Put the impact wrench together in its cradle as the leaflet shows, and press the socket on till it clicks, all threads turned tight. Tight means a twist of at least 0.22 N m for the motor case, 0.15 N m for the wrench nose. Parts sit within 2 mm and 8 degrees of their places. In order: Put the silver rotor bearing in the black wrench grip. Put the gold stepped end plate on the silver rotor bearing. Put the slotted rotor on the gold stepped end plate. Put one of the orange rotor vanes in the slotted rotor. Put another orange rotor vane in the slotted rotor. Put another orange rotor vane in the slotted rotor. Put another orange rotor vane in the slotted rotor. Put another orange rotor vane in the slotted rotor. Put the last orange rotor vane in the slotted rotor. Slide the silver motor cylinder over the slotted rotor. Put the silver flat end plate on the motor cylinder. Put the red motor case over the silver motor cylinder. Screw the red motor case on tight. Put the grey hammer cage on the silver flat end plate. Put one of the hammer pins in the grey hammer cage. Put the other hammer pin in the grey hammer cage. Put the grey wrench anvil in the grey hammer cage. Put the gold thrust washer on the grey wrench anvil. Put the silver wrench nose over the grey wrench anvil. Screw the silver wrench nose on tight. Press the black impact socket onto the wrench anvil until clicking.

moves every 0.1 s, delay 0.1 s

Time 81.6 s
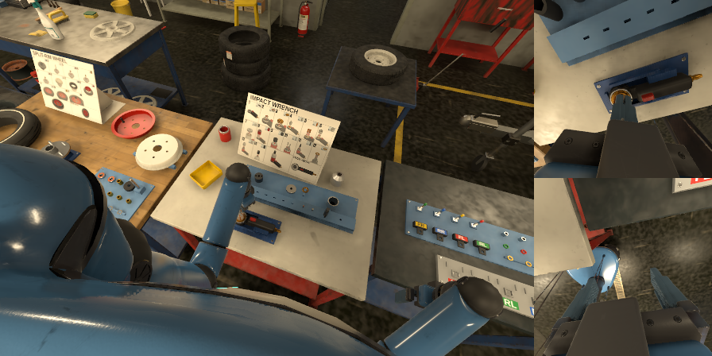C556 R614689266500600500594500466094e552653223 L482701350500600500564500423002e462653274

L501503500500500500500
hold
hold
hold
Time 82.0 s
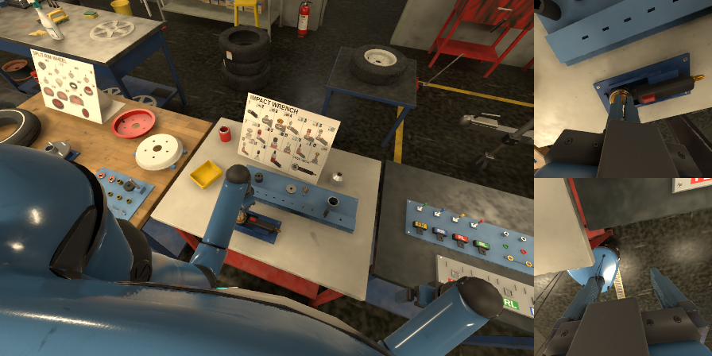C556 R614689266500600500594500466094e552653223 L482702350500600500564500423008e462653274

hold
hold
L502498501
L502487501
L503477501500500500540
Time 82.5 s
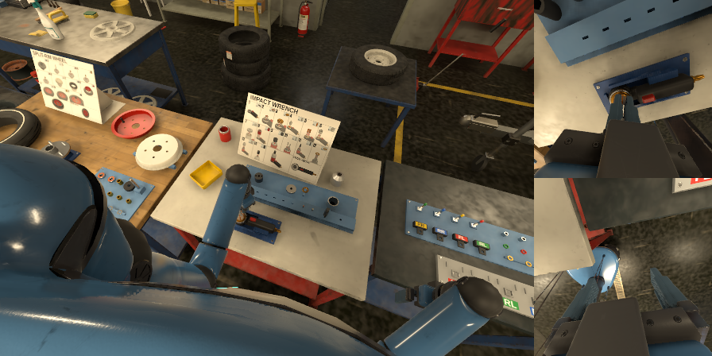C556 R614689266500600500594500466094e552653223 L482702350500600500564500424008e462653274

L509477501500499500540
L517484502500498499540
L529490505501497498540
L541495507502495498537
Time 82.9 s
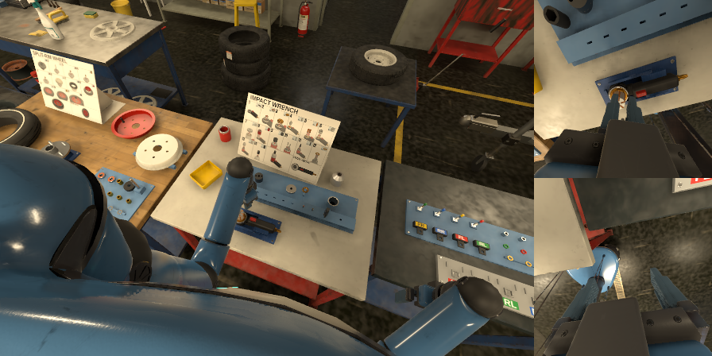C556 R614689266500600500594500466094e552653223 L485693350501600501566500425025e463653276

L551499508502494498500
L558502509503493497500
L561504509504493496500
L561505509503493496500
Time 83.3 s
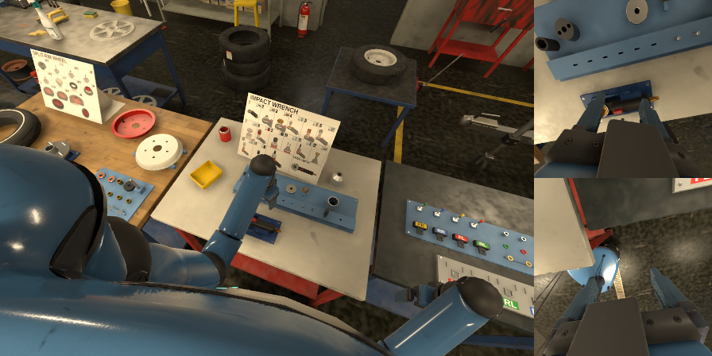C556 R614689266500600500594500466094e552653223 L506691353504600505572501431062e469651283

L561505509503492496500
L561506509504492496500
L561508509504493497500
L561508510504493497500
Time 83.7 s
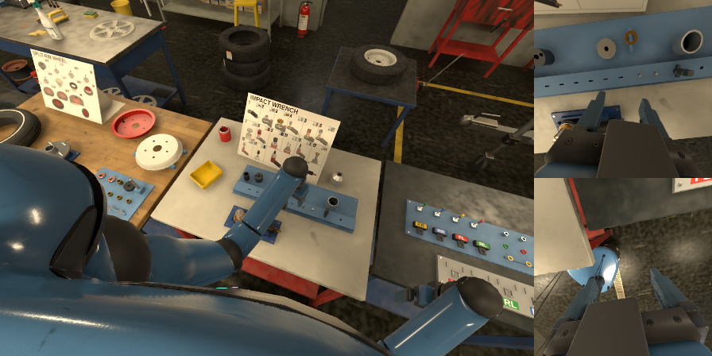C556 R614689266500600500594500466094e552653223 L536693357508599512580500441062e483646292

L562508510504493497500
L560509509504493497500
L554510508504493497500
L545511507503495498500
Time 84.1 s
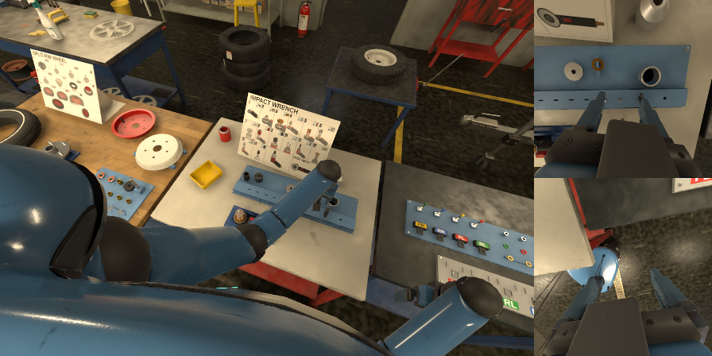C556 R614689266500600500594500466094e552653223 L559696360510598517586501448062e496639297

L533513506502496498500
L522514505502497498500
L511515503
L504514502
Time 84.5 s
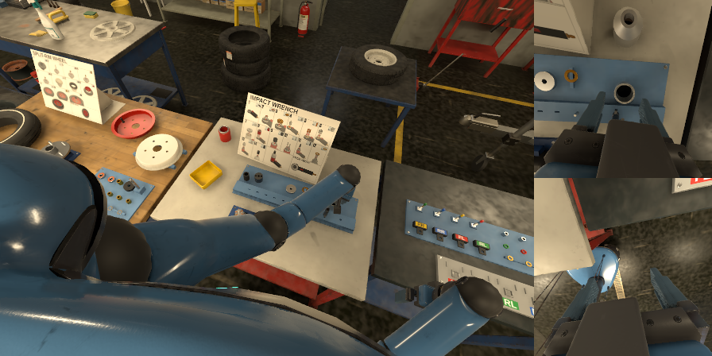C556 R614690266500600500594500466094e552653223 L574701362511597522589500454062e507631302

L501511502
L501508502
L502506502
L503505502
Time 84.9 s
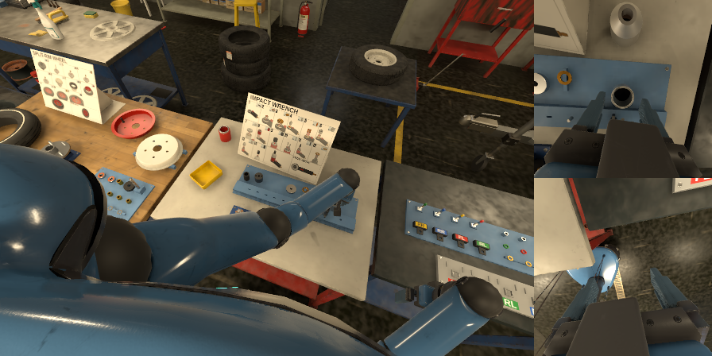C556 R614689266500600500594500466094e552653223 L574705362511597522589500455062e508630303

hold
L502503502
hold
hold
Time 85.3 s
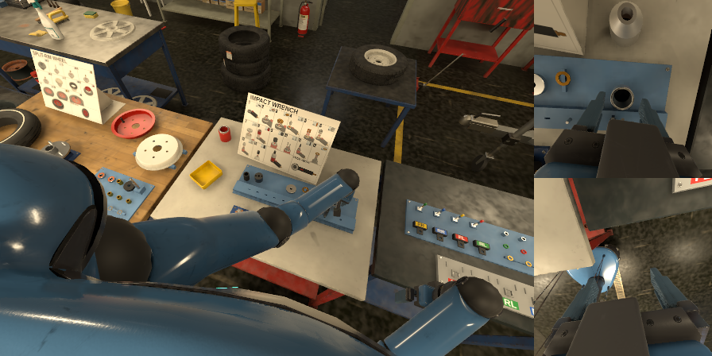C556 R614689266500600500594500466094e552653223 L574706363511597522589500454062e509629303

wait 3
L503503501
hold
hold
L502502502
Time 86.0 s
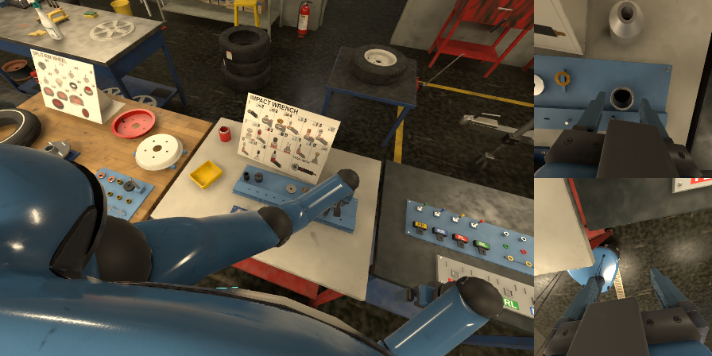C556 R614689266500600500594500466094e552653223 L575706363511597522589500454062e509629303

hold
L502504502
L503514501
L503524501
L502519501
L503508502
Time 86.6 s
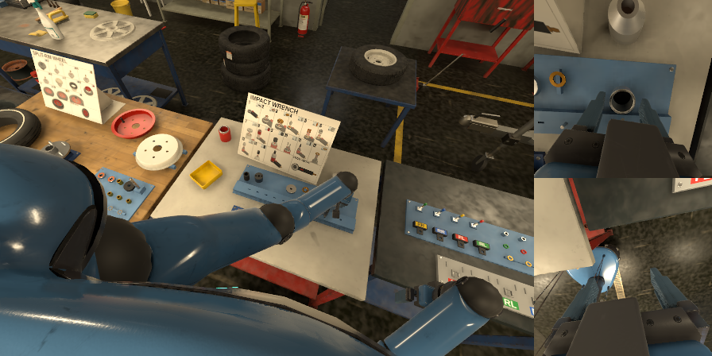C556 R614689266500600500594500466094e552653223 L575711363511597522589500454062e511626305

hold
hold
L502503502500500500460
L502503502500500500460
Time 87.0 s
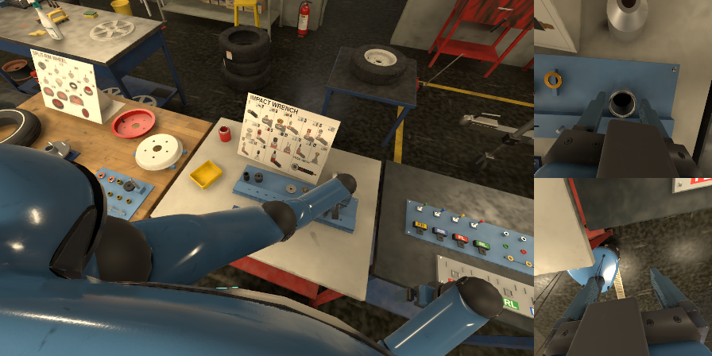C556 R614689266500600500594500466094e552653223 L575713363512597522589500454062e512625305

L503502502500500500460
hold
L502503501500500501460
L502503501500500501490
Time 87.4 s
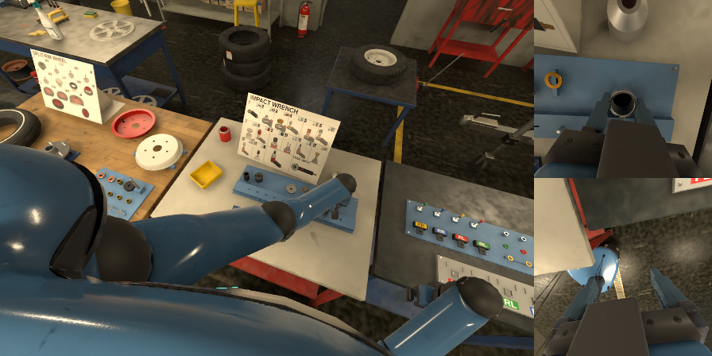C556 R614689266500600500594500466094e552653223 L575713363512597522589500454045e511626305

L502503501500500500490
L502503501500500500490
hold
L503503502
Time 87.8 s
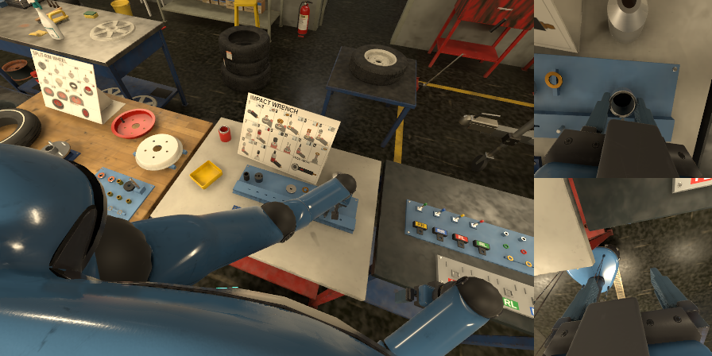C556 R614689266500600500594500466094e552653223 L575713363512597522589500454045e511626305

hold
hold
hold
L503490502
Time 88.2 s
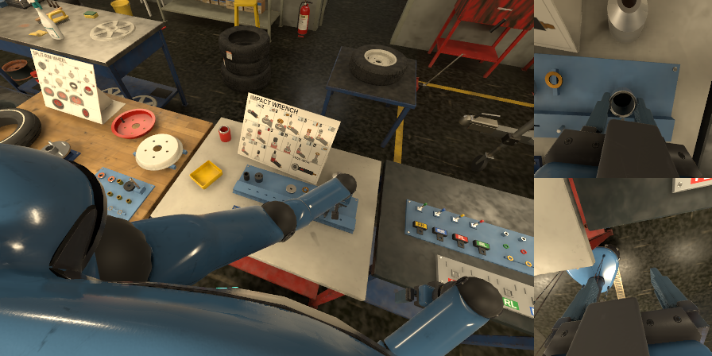C556 R614689266500600500594500466094e552653223 L575713363511597522589500454045e512626305

L501477502
L494468500
L485465498
L472467495
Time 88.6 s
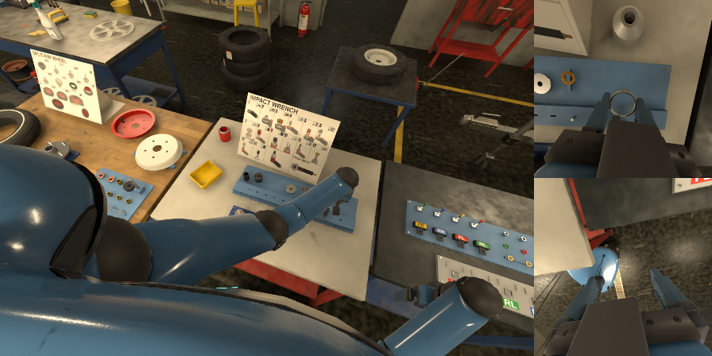C556 R614690265500600500594500466094e552653223 L572701362512597522589500454045e506631302

L461471494
L450478492
L442485491
L438491490
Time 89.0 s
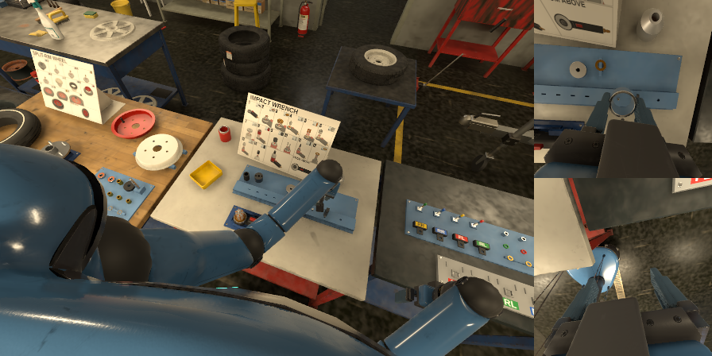C556 R614689266500600500594500466094e552653223 L553689359512597523589500454045e492642294

L438495490
L439498490
L439500490
L438501490
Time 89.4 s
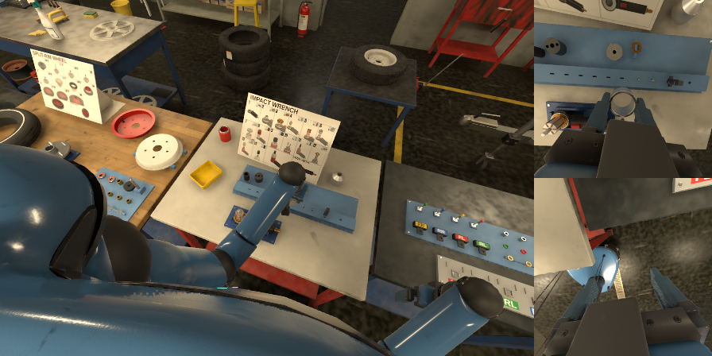C556 R614689266500600500594500466094e552653223 L525686354512597522589500454045e474650283

L438502490
L438503489
L440505490
L447506491
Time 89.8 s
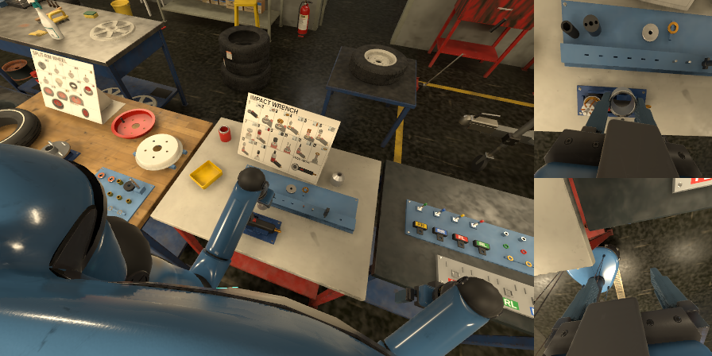C556 R614689266500600500594500466094e553653223 L494687349512597522589499454045e460653265

L455507493
L468509495
L479511497
L490513499
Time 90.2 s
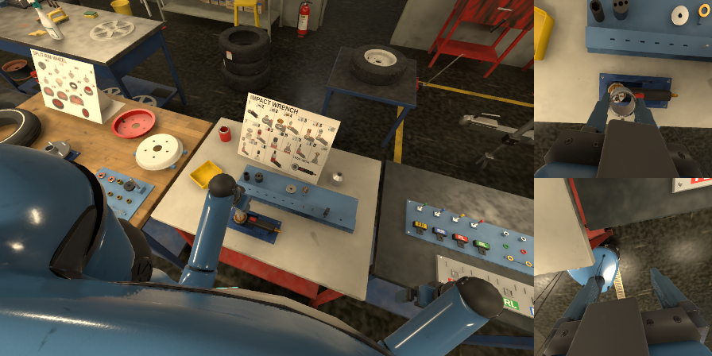C556 R614689266500600500594500466094e553653223 L479690346512597522589500454045e458653258

L498513500
L501509501
L502506501
L502505501
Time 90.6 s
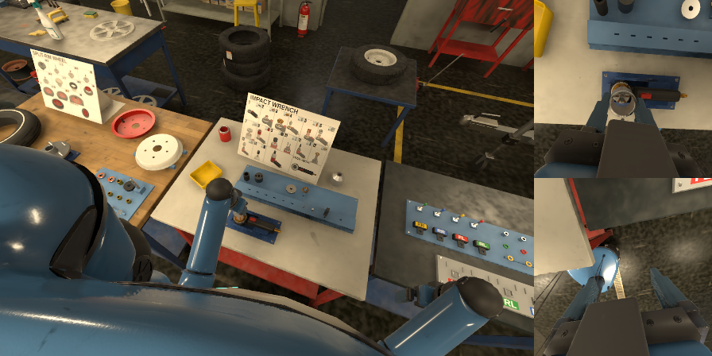C556 R614689266500600500594500466094e552653223 L477694346511597522589500454045e458653256

L502503501
hold
L502501501
hold
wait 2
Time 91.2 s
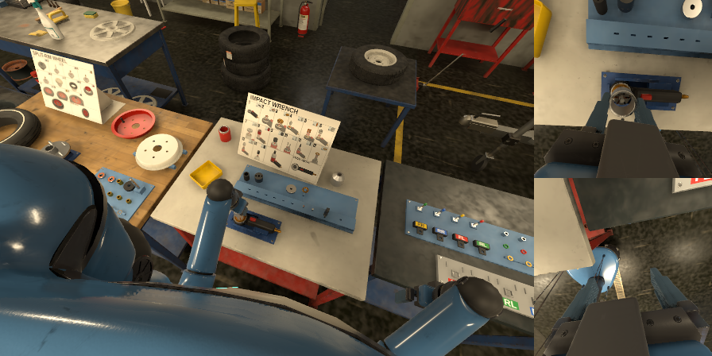C556 R614689266500600500594500466094e552653223 L478695346511597522589500454045e458653256

hold
L501500500
L500499500
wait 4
L502501501
L502503501
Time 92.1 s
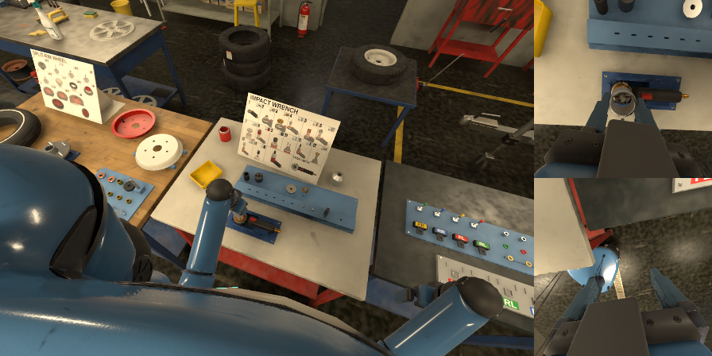C556 R614689266500600500594500466094e552653223 L477695346511597522589500454045e458653256

L502504501
L501504501
L501505501
L502504500
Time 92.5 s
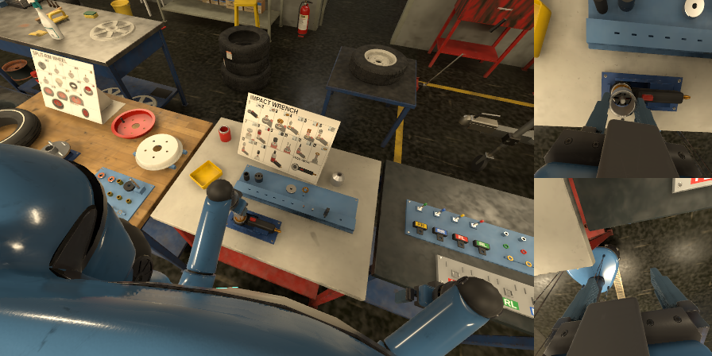C556 R614689266500600500594500466094e552653223 L477696346511597522589500454045e458653256

L502502500
hold
hold
L501506501
L501513501
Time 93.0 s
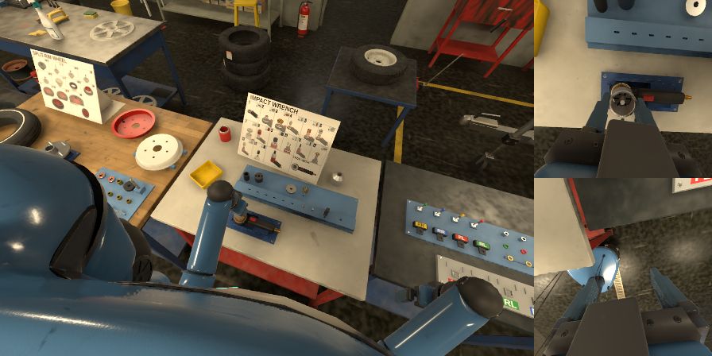C556 R614689266500600500594500466094e552653223 L477697346511597522589500454045e458653256

L502516500
L502515500
L501512500
L501508500499500500510
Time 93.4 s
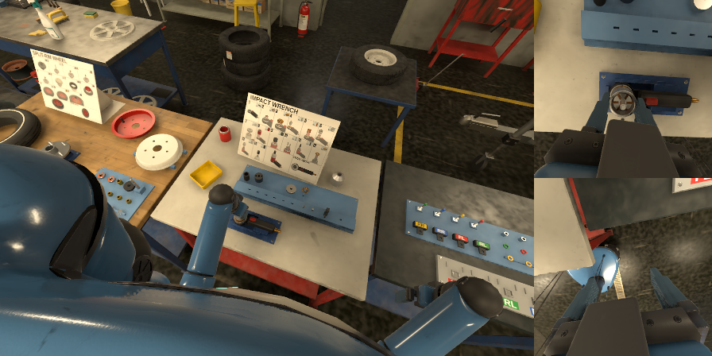C556 R614689266500600500594500466094e552653223 L477703346511597522589500454045e458653255

L502505500499500500505
hold
hold
hold
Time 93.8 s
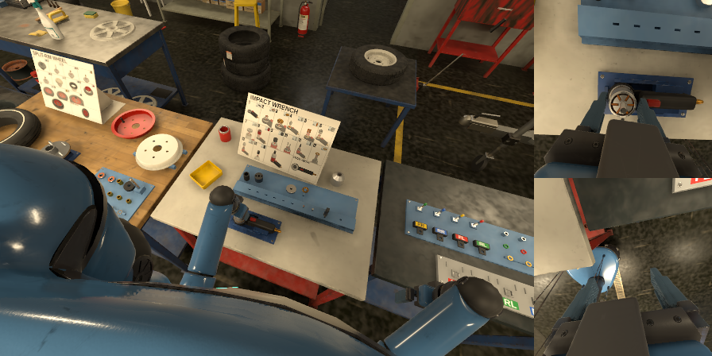C556 R614689266500600500594500466094e552653223 L477706346511597522589500454055e458653255

hold
hold
hold
L501492501
L501483501
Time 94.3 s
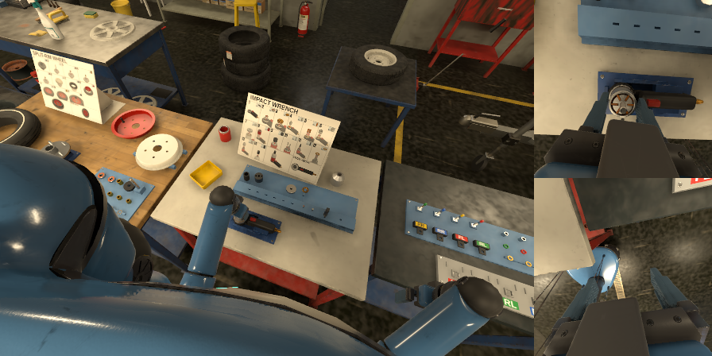C556 R614689266500600500594500466094e552653223 L477705346511597521589500454050e458653255

L502479501
L503479501500500500512
L507482504
L512487508499501501500
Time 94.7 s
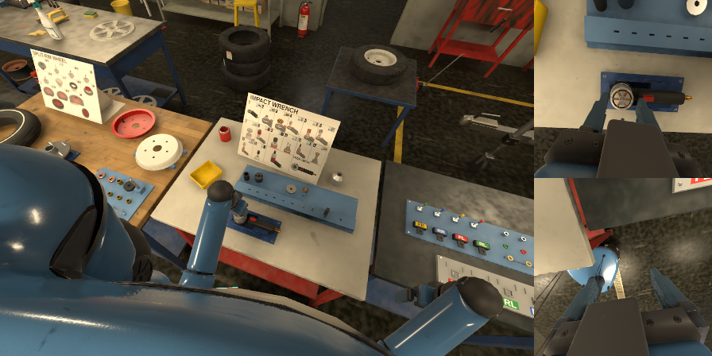C556 R614689266500600500594500466094e552653223 L477697346512597522589500454050e458653256

L520493514
L528499519498501501500
L535503523497502502500
L541507526497502502500
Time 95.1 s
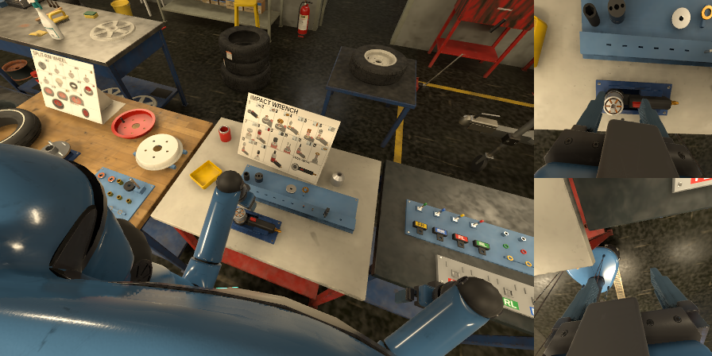C556 R614689266500600500594500466094e553653223 L487693353510598520588500453062e461653270

L543511528497502501500
L542514528497502501500
L542516527497502501500
L542517527498502501500
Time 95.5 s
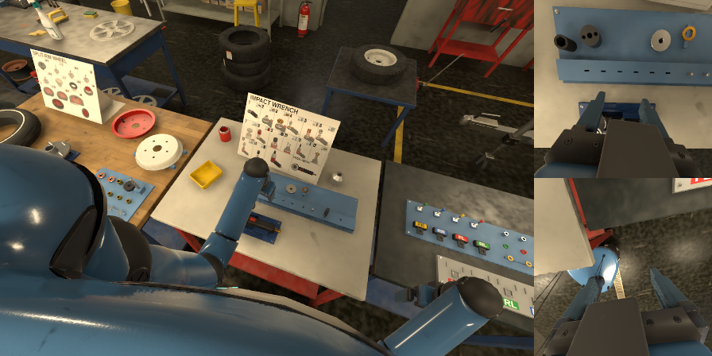C556 R614689266500600500594500466094e552653223 L503697363508599515587500451062e467651283

L542518528498502501500
L541519527497502501500
L537518524498501501500
L531517521499501501500
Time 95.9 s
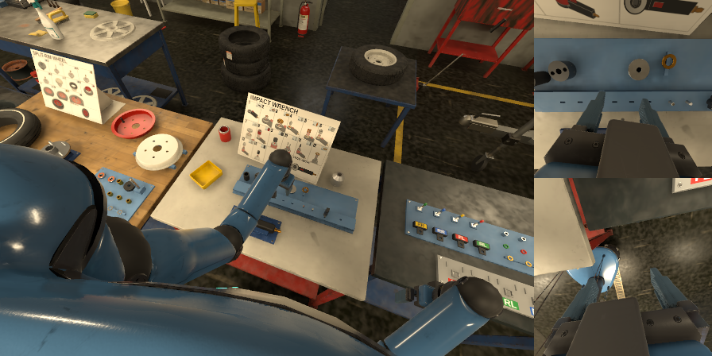C556 R614689266500600500594500466094e552653223 L521705375506599510585500448062e480644300

L523515515499501501500
L515512510499501500500
L507509506
L503507503
